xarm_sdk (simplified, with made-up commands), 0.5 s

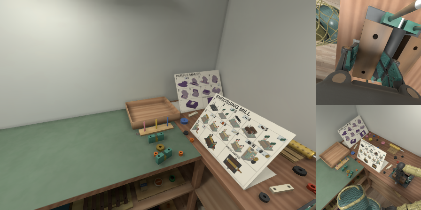R 521 -315 95, 0 1 -100, 80 -60 0, 59. Base. Camera 126 49 599, 74 48 -47, 55 -84 0
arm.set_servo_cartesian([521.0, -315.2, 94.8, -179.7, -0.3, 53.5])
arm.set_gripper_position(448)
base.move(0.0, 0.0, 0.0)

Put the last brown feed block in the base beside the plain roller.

arm.set_servo_cartesian([521.1, -315.8, 81.4, -179.9, -0.2, 53.6])
arm.set_gripper_position(358)
